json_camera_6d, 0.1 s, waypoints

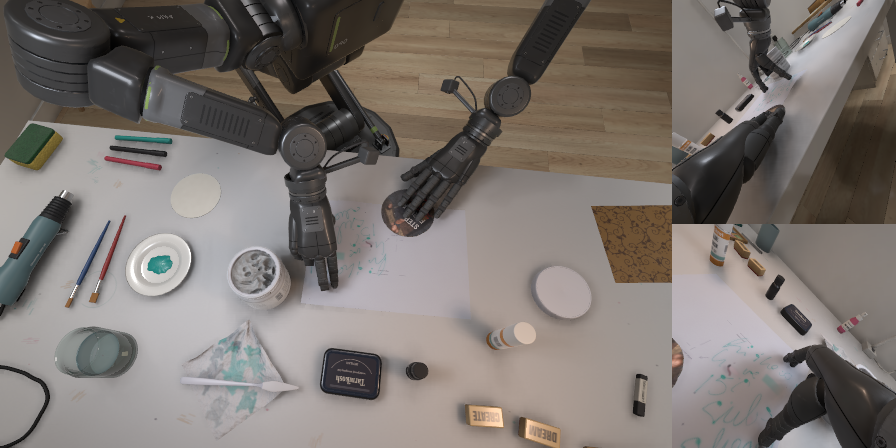R -18 54 653, 5 43 90, 11 90 -43, 96, tips 15 -13 122, 24 106 124, 6 106 125, -10 40 66, -21 39 59. L 200 -73 751, -13 56 82, 69 -54 48, 30, tips 56 -104 75, 27 -144 97, 4 -153 102, -18 -145 97, -40 -123 85. Camera 1381, -4 -40 -91
{"right": {"position": [-0.018, 0.054, 0.653], "rotation": [0.993, -0.118, 0.003, 0.108, 0.896, -0.432], "gripper": 0.096, "thumb": [0.015, -0.013, 0.122], "index": [0.024, 0.106, 0.124], "middle": [0.006, 0.106, 0.125], "ring": [-0.010, 0.040, 0.066], "little": [-0.021, 0.039, 0.059]}, "left": {"position": [0.200, -0.073, 0.751], "rotation": [-0.714, -0.626, 0.313, 0.688, -0.544, 0.481], "gripper": 0.030, "thumb": [0.056, -0.104, 0.075], "index": [0.027, -0.144, 0.097], "middle": [0.004, -0.153, 0.102], "ring": [-0.018, -0.145, 0.097], "little": [-0.040, -0.123, 0.085]}}

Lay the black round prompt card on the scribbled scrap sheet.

{"right": {"position": [-0.018, 0.056, 0.656], "rotation": [0.993, -0.116, 0.005, 0.108, 0.903, -0.417], "gripper": 0.096, "thumb": [0.015, -0.016, 0.120], "index": [0.023, 0.105, 0.125], "middle": [0.006, 0.108, 0.126], "ring": [-0.010, 0.040, 0.065], "little": [-0.021, 0.040, 0.059]}, "left": {"position": [0.220, -0.119, 0.771], "rotation": [-0.725, -0.617, 0.305, 0.677, -0.560, 0.477], "gripper": 0.028, "thumb": [0.056, -0.104, 0.075], "index": [0.027, -0.143, 0.096], "middle": [0.005, -0.150, 0.106], "ring": [-0.017, -0.145, 0.097], "little": [-0.040, -0.123, 0.085]}}
